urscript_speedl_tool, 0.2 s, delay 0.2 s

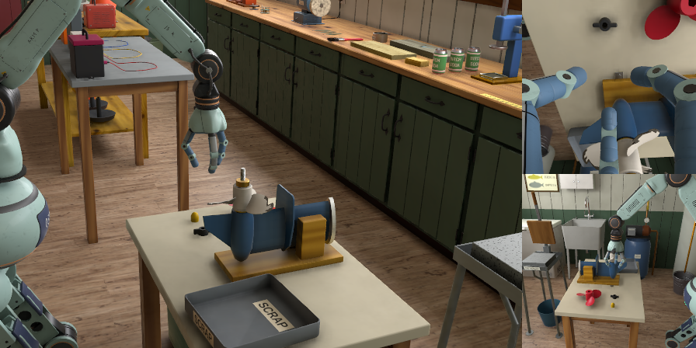R -118 580 1552, 1 100 1, 98 -1 -17, 50, tips 0 -33 146, 28 16 147, -29 16 147. Base. Camera 796, 1 36 93, 100 -3 0

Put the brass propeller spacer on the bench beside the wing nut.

speedl(in_tool([-0.128, 0.111, -0.151, 0.00, 0.00, 0.00]), a=5)
rq_move(166)
set_thumb([0.000, 0.000, 0.000])
set_index([0.000, 0.000, 0.000])
set_middle([0.000, 0.000, 0.000])
set_base([0.000, 0.000, 0.00])
